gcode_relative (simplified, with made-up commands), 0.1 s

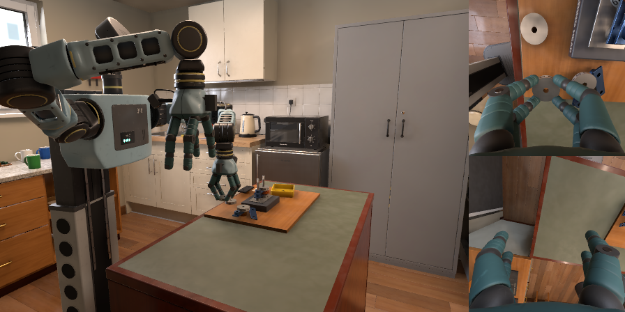R 482 -339 1144, 0 0 -100, 0 100 0, 112, tips 19 -66 131, 19 66 131, -19 66 131, -19 -66 131. L 415 81 929, -1 0 -100, 99 -17 -1, 20, tips 19 16 131, 19 -20 131, -19 -18 131, -19 16 131. Base. Camera 730 -905 1253, -27 95 -18, 96 27 -1

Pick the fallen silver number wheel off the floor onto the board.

T2 G91 G1 X0.7 Y-0.4 Z-10.0 A0.0 B0.0 C0.0 S5.0
